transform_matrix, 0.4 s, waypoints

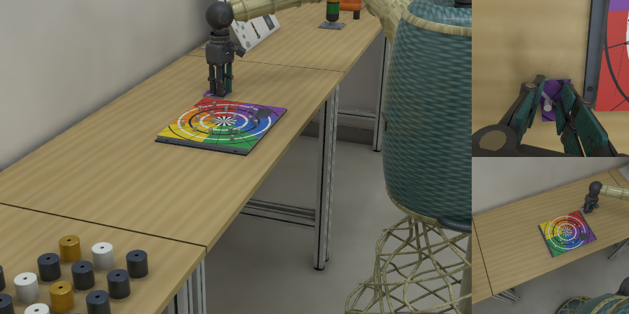R 618 -566 28, 0 1 -100, 60 80 1, 27. Base. Camera 485 1478 747, 4 -90 -43, -100 -4 -1
matrix: -0.798 0.603 0.003 0.618 0.603 0.798 0.011 -0.566 0.005 0.010 -1.000 0.028; gripper: 0.027
base: 0.000 0.000 0.000

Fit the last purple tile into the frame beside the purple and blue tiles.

matrix: -0.798 0.603 0.003 0.618 0.603 0.798 0.011 -0.566 0.004 0.011 -1.000 0.029; gripper: 0.007
